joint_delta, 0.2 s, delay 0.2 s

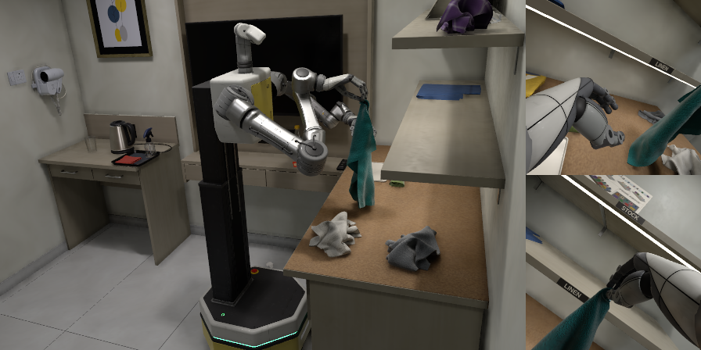R joints 58 24 -48 144 -4 -114 59, 540 -35 491, 65 11 -75, 74 13 66, 2, tips 19 51 133, 25 70 135, 8 70 137, -11 63 132. L joints -8 76 -27 128 9 -5 116, 495 268 245, 17 -86 -49, -99 -14 -8, 45, tips 14 -20 134, 25 -81 135, 7 -82 135, -11 -82 132. Torso joints 809. Base. Camera 884 -1787 887, -37 85 -36, 92 38 -7

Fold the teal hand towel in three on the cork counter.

R494502494500493505502498t503526486i497484494m499486494r500500500 L499494496494493504500500t500501500i500499500r500500500 T542 B500500500
